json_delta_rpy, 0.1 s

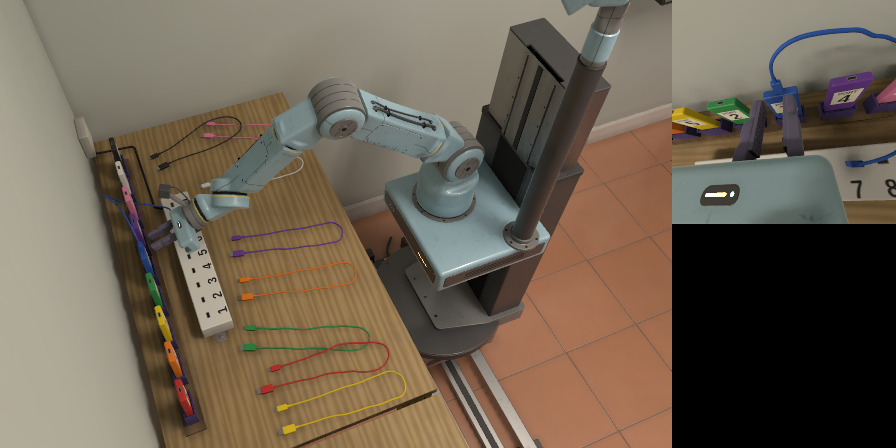R 783 -44 141, 94 0 -33, 0 -100 -1, 21. Base. Camera 727 872 1303, -23 -55 -80, -93 38 0

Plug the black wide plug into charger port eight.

{"arm": {"position": {"x": -1.0, "y": 0.3, "z": -0.1}}}
